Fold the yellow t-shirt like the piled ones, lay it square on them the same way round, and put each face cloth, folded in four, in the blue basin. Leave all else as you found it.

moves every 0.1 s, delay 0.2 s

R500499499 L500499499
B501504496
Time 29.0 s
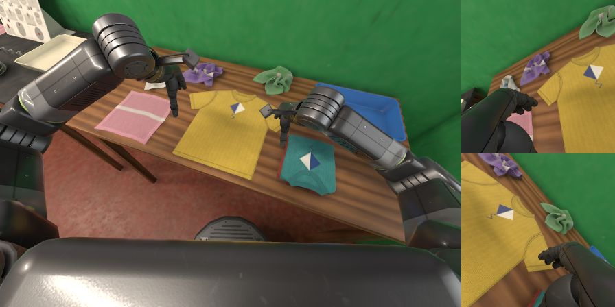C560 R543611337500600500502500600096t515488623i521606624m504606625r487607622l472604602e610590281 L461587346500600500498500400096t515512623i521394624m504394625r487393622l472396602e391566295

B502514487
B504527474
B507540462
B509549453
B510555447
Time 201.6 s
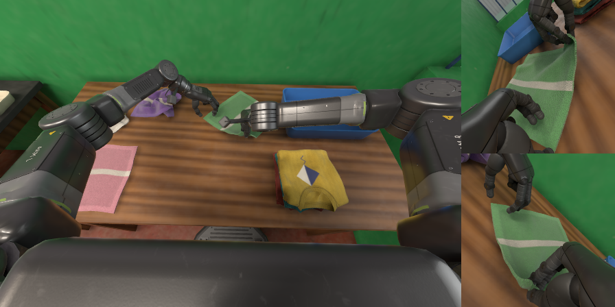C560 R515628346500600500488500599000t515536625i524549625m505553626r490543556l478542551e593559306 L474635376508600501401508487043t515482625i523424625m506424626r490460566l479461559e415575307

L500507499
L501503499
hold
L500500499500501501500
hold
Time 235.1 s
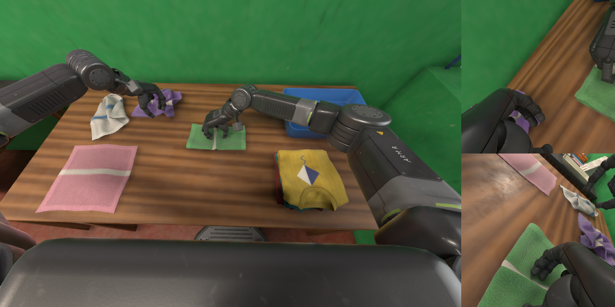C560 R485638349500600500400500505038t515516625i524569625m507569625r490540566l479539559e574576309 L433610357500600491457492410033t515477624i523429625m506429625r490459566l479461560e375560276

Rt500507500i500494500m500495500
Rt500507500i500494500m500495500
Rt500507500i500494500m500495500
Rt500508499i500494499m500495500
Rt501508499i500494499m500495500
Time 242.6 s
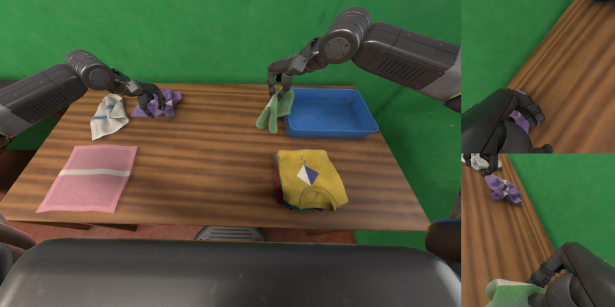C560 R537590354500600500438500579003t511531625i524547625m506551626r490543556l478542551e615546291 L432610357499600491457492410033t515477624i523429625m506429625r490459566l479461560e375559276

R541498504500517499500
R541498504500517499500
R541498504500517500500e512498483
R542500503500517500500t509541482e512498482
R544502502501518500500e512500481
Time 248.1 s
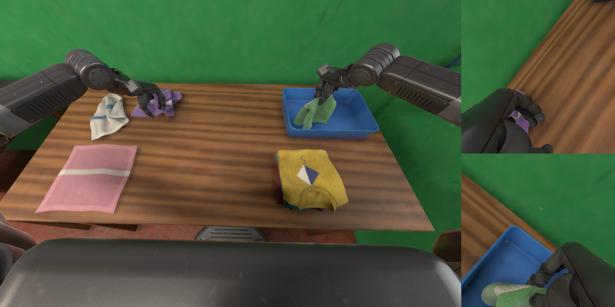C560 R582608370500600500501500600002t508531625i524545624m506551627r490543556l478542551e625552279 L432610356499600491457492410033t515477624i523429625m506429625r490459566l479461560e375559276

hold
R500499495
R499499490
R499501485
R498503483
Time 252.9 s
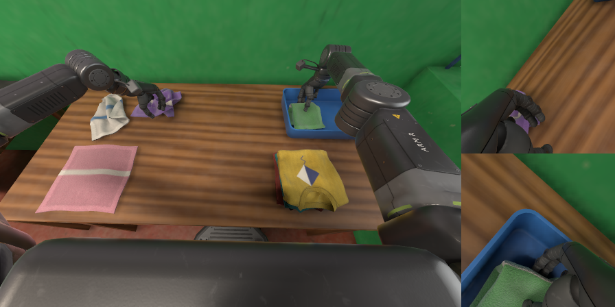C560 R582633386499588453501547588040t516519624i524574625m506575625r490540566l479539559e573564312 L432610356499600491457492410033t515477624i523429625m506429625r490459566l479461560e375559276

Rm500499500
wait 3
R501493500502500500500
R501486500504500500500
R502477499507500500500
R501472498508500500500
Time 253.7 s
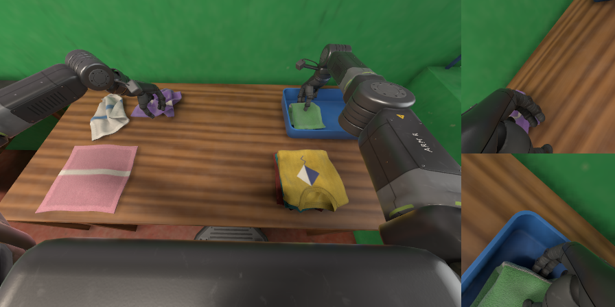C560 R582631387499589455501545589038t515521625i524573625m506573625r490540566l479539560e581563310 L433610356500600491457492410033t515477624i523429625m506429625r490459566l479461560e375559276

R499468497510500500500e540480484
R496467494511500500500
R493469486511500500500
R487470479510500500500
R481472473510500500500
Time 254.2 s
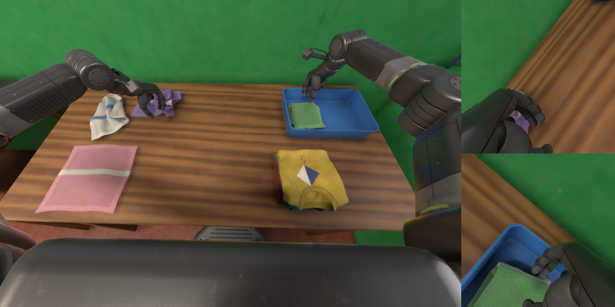C560 R581616385500596471502529596038t515521625i524573625m506573625r490540566l479539560e603554301 L432610356500600491457492410033t515477624i523429625m506429625r490459566l479461560e375559276

R476474468510499500500
R474479467510499501500
R473483468510500501500
R473489472507499500500
R472492475505498500500e505494494
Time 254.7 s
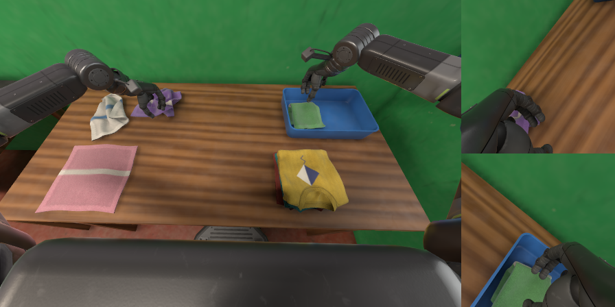C560 R570605372500599489502511599038t515521625i524573625m506573625r490540566l479539560e617548289 L432610356499600491457492410033t515477624i523429625m506429625r490459566l479461560e375559276

R471494479503497500500
R470495480503497501500
R467496480503497500500
R466496481503497500500
R466496483502497500500
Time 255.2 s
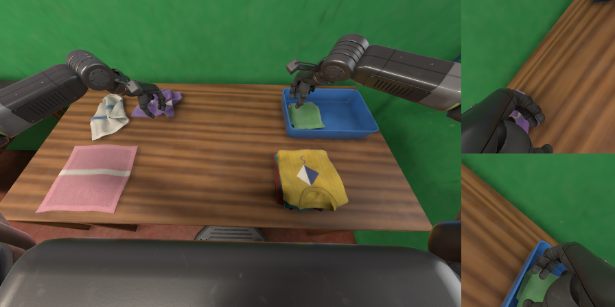C560 R556603362500600496498504600038t515521625i524573625m506573625r490540566l479539560e618547288 L432610357499600491457492410033t515477624i523429625m506429625r490459566l479461560e375560276

R467497484502497501500
R473499487502497500500e490497510
R480499491
R489499495501499500500
hold
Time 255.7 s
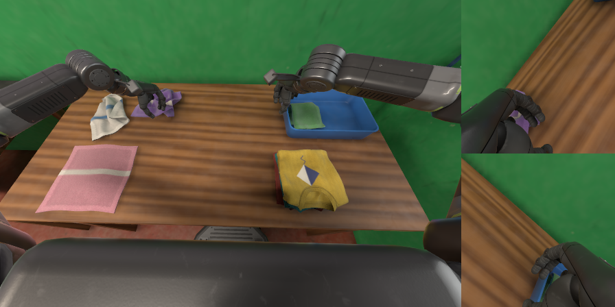C560 R541602355501600500493500600038t515521625i524573625m506573625r490540566l479539560e613546293 L432610357499600491457492410033t515477624i523429625m506429625r490459566l479461560e375559276

R500499498
hold
hold
B500501500
B499506500
B497512500
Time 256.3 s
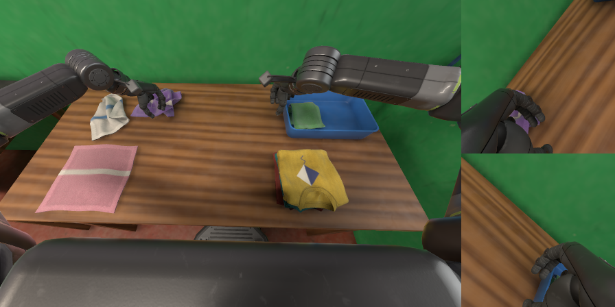C560 R540602355500600500493500600038t515521625i524573625m506573625r490540566l479539560e612546293 L432610357499600491457492410033t515477624i523429625m506429625r490459566l479461560e375559276

B494519500
B492527500
B491534500
R497498499 B489539500
B487545500
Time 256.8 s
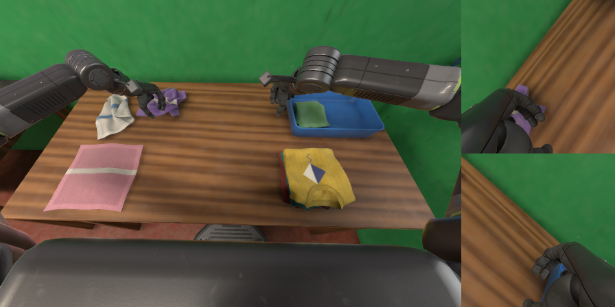C560 R540602354500600500493500600038t515521625i524573625m506573625r490540566l479539560e609546293 L432610356499600491457492410033t515477624i523429625m506429625r490459566l479461560e372559275

B486550500
B485554500
B484558500
B483561500
B483563500
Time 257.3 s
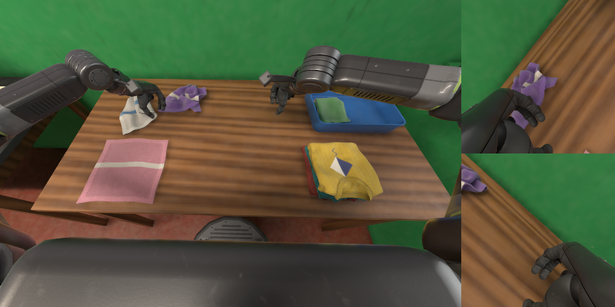C560 R540602355500600500493500600038t515521625i524573625m506573625r490540566l479539560e609546292 L432610356499600491457492410033t515477624i523429625m506429625r490459566l479461560e371559275

B482565501
B482565501
B481565500
B482565500
B483562500
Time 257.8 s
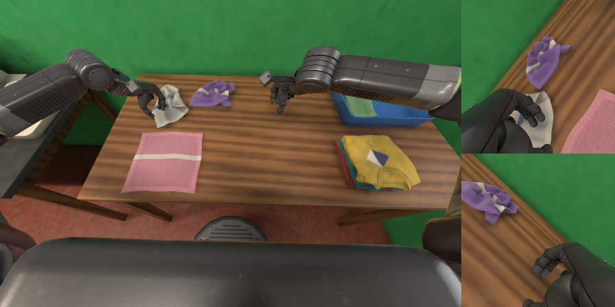C560 R540602355500600500493500600038t515521625i524573625m506573625r490540566l479539560e609546292 L432610356499600491457492410033t515477624i523429625m506429625r490459566l479461560e371559275

B483559500
B484557500
B485553500
B487548500
B488543500
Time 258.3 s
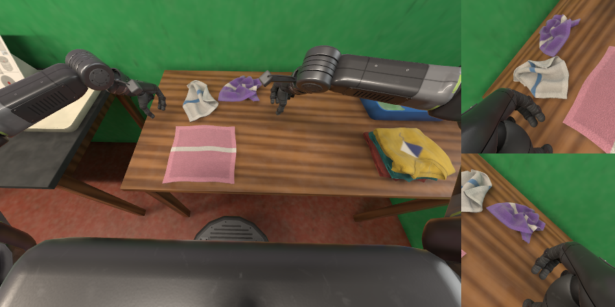C560 R540602355500600500493500600038t515521625i524573625m506573625r490540566l479539560e613547293 L433610357500600491457492410033t515477624i523429625m506429625r490459566l479461560e375559276

B490537500
B491531500
B493524500
B495517500
B497510500
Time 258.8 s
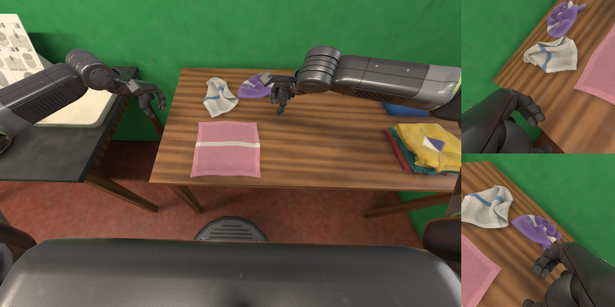C560 R541602355500600500493500600038t515521625i524573625m506573625r490540566l479539560e612547293 L433610357500600491457492410033t515477624i523429625m506429625r490459566l479461560e375559276

hold
hold
R501501495500498500500t500498500i500501501m500501501 L506499495501501500500t500502500i500498500m500498500
R499502489500495500500i500502501m500502501 L510500489501503500500t500504500i500496500m500496500
R496504482501491500500i500502500m500502500 L516502481502505499500t500504500i500496500m500496500
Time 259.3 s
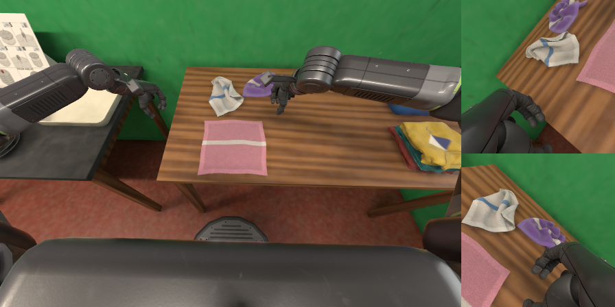C560 R540602355500600500493500600038t515521625i524573625m506573625r490540566l479539560e613547293 L433610357499600492457492410033t515477624i523429625m506429625r490459566l479461560e375559276

R496507477501488500500 L522503476503506499500
R496510473501486501500 L527504472504507499500
R497512471501485501500 L529506470504508499500
R496514469501485501500 L530508468504508499500
R495516468501484500500 L530509467504508499500
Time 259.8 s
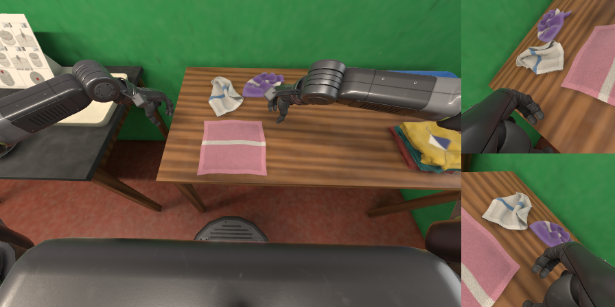C560 R538606345500600502475498597042t515519625i524575625m506575625r490540566l479539560e618549288 L443612347500600496448497414041t515481624i524425625m506425625r490459566l479461560e373561273

R495516469501484501500e511504486 L529510467504508498500
R495517469501485501500e511505486 L527511468503508498500
R494518469501487501500 L527512467502507499500
R493519468501488501500 L526513468502506499500
R493521469501489501500 L526516467501506499500
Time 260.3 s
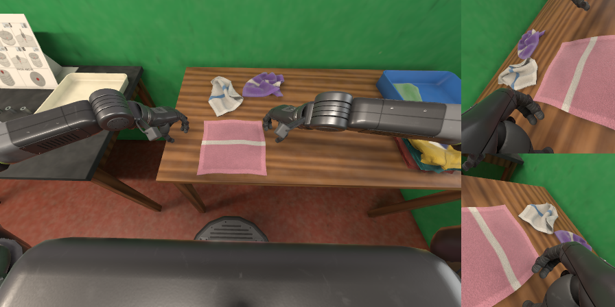C560 R536614330498600503450496587042t515519625i524575625m506575625r490540566l479539560e623553281 L457617331502600503437503422041t515481624i524425625m506425625r490459566l479461560e373564271

R493523469501489501500 L525517467501505499500
R493523471501490501500 L522517470501505499500
R494521473501491501500 L520517472501504499500e506513504
R495517479501493500500 L515514478500503499500e505510503
R496512485500495500500 L511510484500503499500
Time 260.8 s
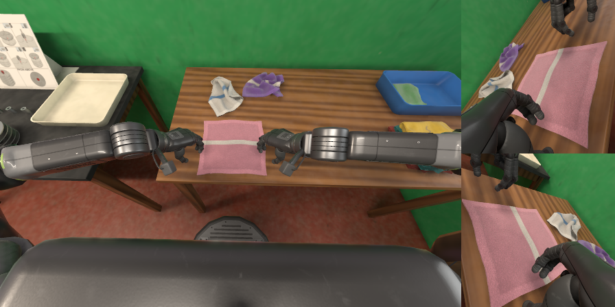C560 R533624317496600505436494577042t515519625i524575625m506575625r490540566l479539560e625559278 L468625317504600505431506428041t515481624i524425625m506425625r490459566l479461560e375570272

R498507492500497500500 L506505492
hold
hold
R500499500
hold
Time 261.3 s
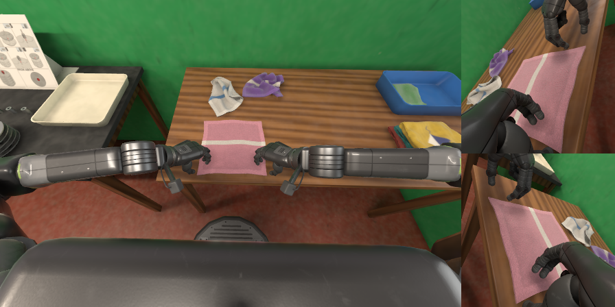C560 R531630310496600505431493572042t515519625i524575625m506575625r490540566l479539560e626563276 L473629311505600505428507431041t515481624i524425625m506425625r490459566l479461560e376574273

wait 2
R499499500 L499500500
R498500500
L499500500
L499500500
hold
R500499500
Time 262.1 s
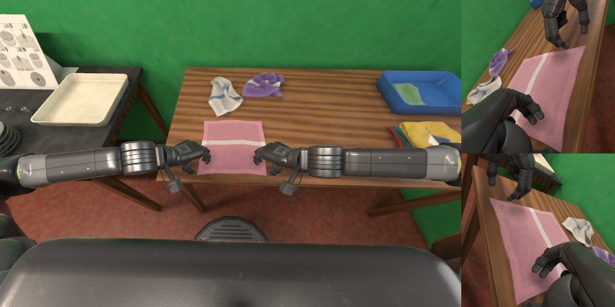C560 R530630310495600505431493572042t515519625i524575625m506575625r490540566l479539560e625563277 L472630311505600505428507431041t515481624i524425625m506425625r490459566l479461560e376574273

R500500500 L500501500
R500503500 L500503500
R501508500 L501508499
R501512499 L501512499
R501515499 L501515499
R500516499 L501516499
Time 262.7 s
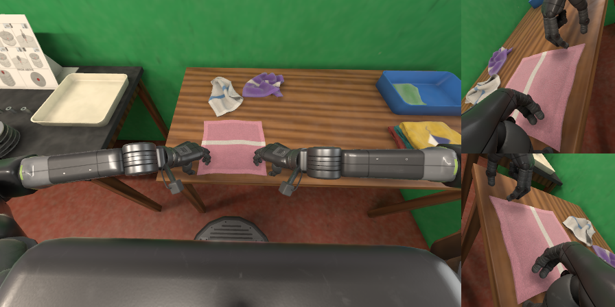C560 R531633310496600505431493572042t515519625i524575625m506575625r490540566l479539560e625565277 L473633311505600505428507431041t515481624i524425625m506425625r490459566l479461560e376576273

R500514500e499506501 L501514499
R500510499e500503501 L500510500
R500505500 L500506500
R500502500
hold
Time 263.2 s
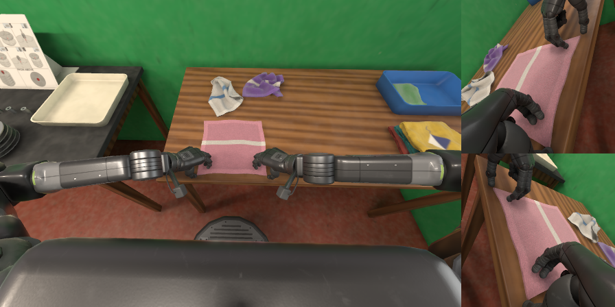C560 R531638310495600505431493572042t515519624i524575625m506575625r490540566l479539560e624567277 L473639310505600505428507431042t515481624i524425625m506425625r490459566l479461560e377578272

hold
Rt500505500i500495500m500495500 Lt500495500i500504500m500505500
L500501500
Rt500506500m500495500 Li500504500m500505500
Ri500495500m500495500 Lt501495500i500504500m500505500
Rt500505500i500495500m500495500 Li500504500m500505500
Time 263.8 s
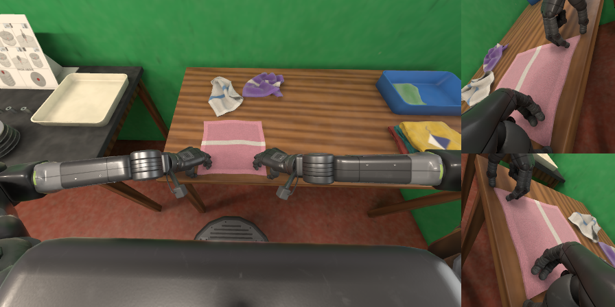C560 R531638310496600505431493572035t515521625i524571625m506571625r490540566l479539560e624567277 L473639310505600505428507431035t514479624i524428625m506429625r490459566l479461560e377579272

Rt500505500i500495500m500495500 Lt501496500i500504500m500506500
Rt500506500i500495500m500495500 Lt500496500i500505500m500506499
Rt500506500i500495500m500495500 Lt500495500i500505500m500506499
Rt500507500i500495500m500495500 Lt500495500i500505500m500506500
Rt500507500i500495500m500494500 Lt500495500i500506500m500505500
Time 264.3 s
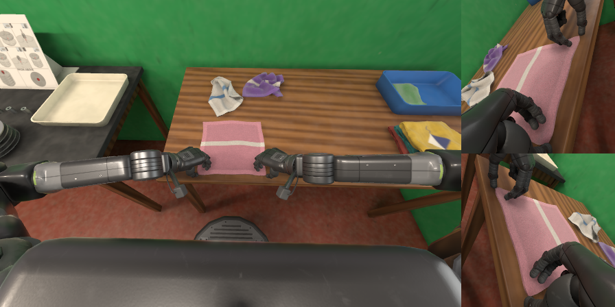C560 R531638310496600505431493572024t515526625i524564625m506565626r490540566l479539560e624567277 L473639310505600505428507431025t515475624i524434626m506436625r490459566l479461560e377579272

Rt500507499i500494500m500494499 Lt500495500i500506500m500505500
R501501500t500507499i500494500m500493499 Lt500495500i500507500m500506500
Rt500506500i499494500m500493499 Lt500495500i500508500m500506500
Rt500504500i499493499m500493499 Lt500495500i499509499m500506499
Rt500504500i499492499m500493499 Lt500495500i499510499m500507499
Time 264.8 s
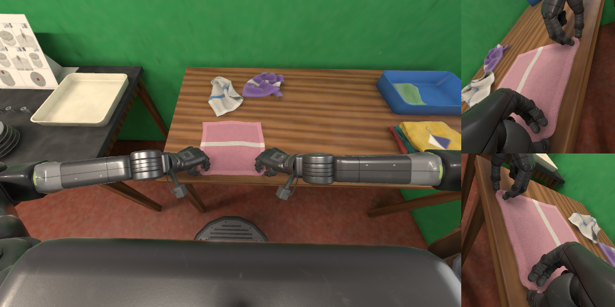C560 R530638310495600506430493571008t515536624i524558626m507559626r490540566l479539560e624568277 L473638311505600505428508431012t515468625i525439627m507442626r490459566l479461560e377579272

Rt500506500i500492499m499492499 Lt500495500i499510498m500507499
Ri499492499m499498499 Lt500494500i499510498m500506500
Rt500508499i499493498 Lt500494499m499507499
Ri499496499m500496498 Lt500493500m499502499
Rt501517494i497491497m499489496r500500499l500500499 Lt500492499
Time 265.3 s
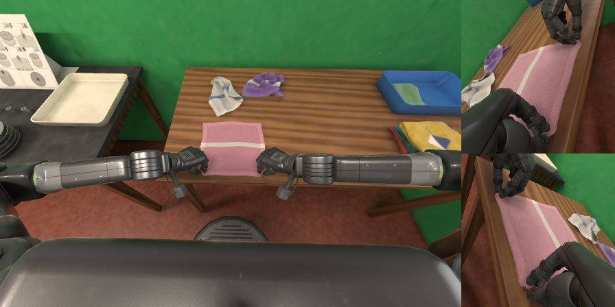C560 R530638310495600506430492571002t515538626i525552626m506557627r490540566l479539560e624568277 L473638311506600505428508431000t515463625i525449626m507447627r490459566l479461560e377579272

Rt503529487i495484494m499483492r500500497l501500497 Lt500492499
Rt505537480i493480491m498478489 Lt501490497i499503499m499506497
Rt504538480m497478488r500500497 Lt502479491i497509496m499513494r500500497l500500498
Rt504534481i494489494r500500497l501500497 Lt504468483i495515493m498519490l500500497
Ri495488494 Lt504465480i494516492m498521488r500500497l501500497
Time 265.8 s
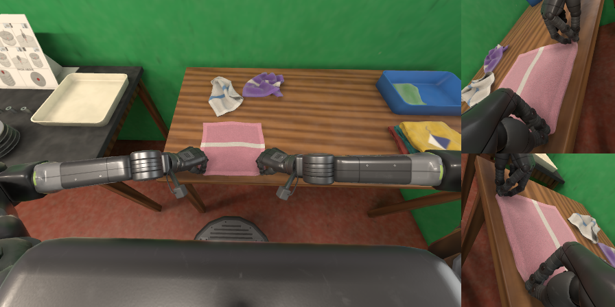C560 R530638310495600506430493571000t514545624i523544623m507556626r490540563l479539557e624568277 L473638310505600505428508431000t515458625i524452625m507446627r490459566l479461559e377579272

Rr500500497 Lr500500497l501500497
Rt506532482r500500497l500500498 Lt505468482r500500497
Rl500500498 Lr500500497l500500498
Rr500501497l500501498 Lt506471483r500500497l500500498
Ll500500498
